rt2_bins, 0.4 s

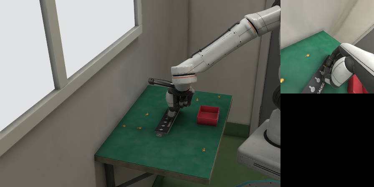R 460 257 10, 12 8 -99, 53 -85 0, 0, tips 24 52 155, 26 80 157, 10 62 95, -14 59 85, -30 57 77. Camera -288 1255 767, 60 -65 -46, -75 -66 -4

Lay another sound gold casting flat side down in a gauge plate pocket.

0 128 128 128 128 128 128 249 128 127 128 127 131 128 127 128 134 128 126 133 128 126 131
